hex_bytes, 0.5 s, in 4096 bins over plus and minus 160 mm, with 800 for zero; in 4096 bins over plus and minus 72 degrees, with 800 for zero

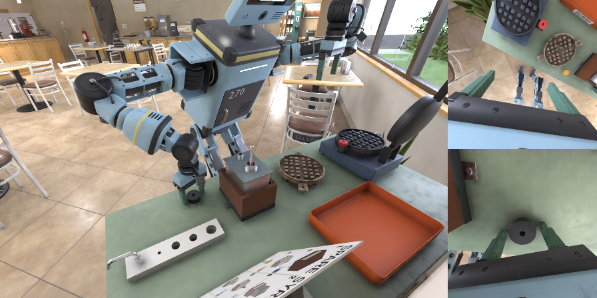R -128 539 528, 0 100 0, -69 0 -72, 69. L 403 197 838, 1 100 0, -75 1 -66, 110. Base. Camera 555, -2 54 84, 100 3 0

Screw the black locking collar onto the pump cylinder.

7F97FE803800800800A06800800800800800800000800800800
